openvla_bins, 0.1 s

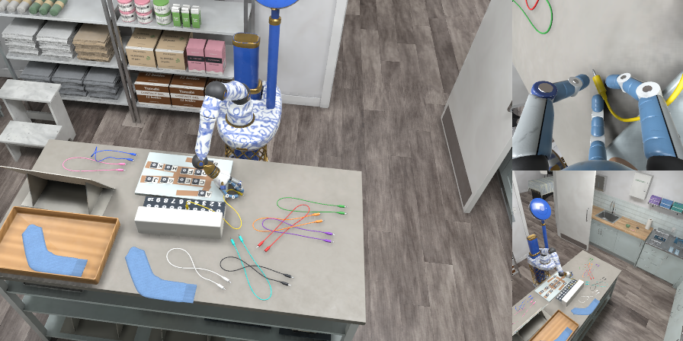R -86 102 2237, 68 57 45, -70 34 63, 26, tips 0 -21 147, 18 11 147, -18 11 147. Base. Camera 1796, 1 -65 -76

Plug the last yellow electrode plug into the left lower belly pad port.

128 128 129 128 131 132 49 128 128 128 127 127 128 130 128 128 128 128 128
